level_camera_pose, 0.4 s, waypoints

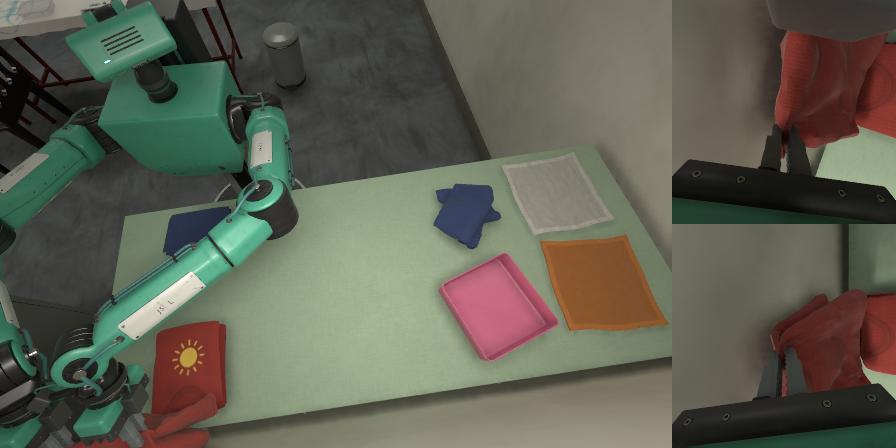R -537 636 -160, 10 74 -66, -12 67 74, 6. L -405 636 -134, 9 75 -66, -11 67 74, 7. Base. Camera 947, -6 91 40, 100 6 0
R366659210510574434488567574006 L399659217509575434489567574007 B500500500

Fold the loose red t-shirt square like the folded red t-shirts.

R369664208511574434488567573005 L402664214510575434489567574005
